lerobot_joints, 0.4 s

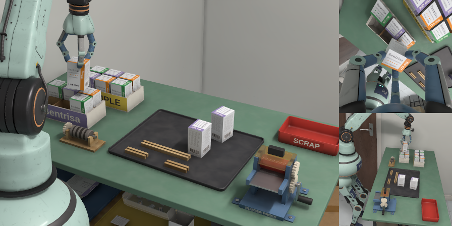R joints -24 33 85 3 59 95, 491 241 212, -7 7 -99, 29 -95 -9, 49, tips 0 -32 146, 29 16 146, -29 16 146. Torso joints 303. Base. Camera -675 -732 843, 77 43 -48, 49 -87 0
{"j1.pos": -23.6, "j2.pos": 32.9, "j3.pos": 85.2, "j4.pos": 3.5, "j5.pos": 58.9, "j6.pos": 94.7, "grip.pos": 35, "thumb_x.pos": 0.0, "thumb_y.pos": -32.4, "thumb_z.pos": 146.3, "index_x.pos": 28.6, "index_y.pos": 16.1, "index_z.pos": 145.9, "middle_x.pos": -28.6, "middle_y.pos": 15.7, "middle_z.pos": 146.4, "t1.pos": 302.5, "forward.pos": 0.0, "left.pos": 0.0, "turn_left.pos": 0.0}

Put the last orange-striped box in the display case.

{"j1.pos": -27.5, "j2.pos": 34.6, "j3.pos": 84.9, "j4.pos": 4.8, "j5.pos": 57.5, "j6.pos": 112.5, "grip.pos": 24, "thumb_x.pos": 0.0, "thumb_y.pos": -25.7, "thumb_z.pos": 144.3, "index_x.pos": 19.4, "index_y.pos": 11.2, "index_z.pos": 143.2, "middle_x.pos": -19.6, "middle_y.pos": 11.0, "middle_z.pos": 143.7, "t1.pos": 302.5, "forward.pos": -0.2, "left.pos": 0.0, "turn_left.pos": 0.0}
